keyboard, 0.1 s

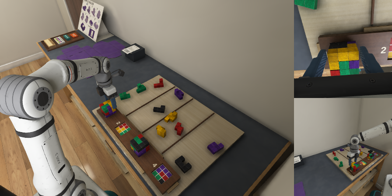R -225 633 651, 0 100 0, 61 0 -79, 62. Camera 725, -4 69 73, 100 6 0

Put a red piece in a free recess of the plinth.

> r5 z9
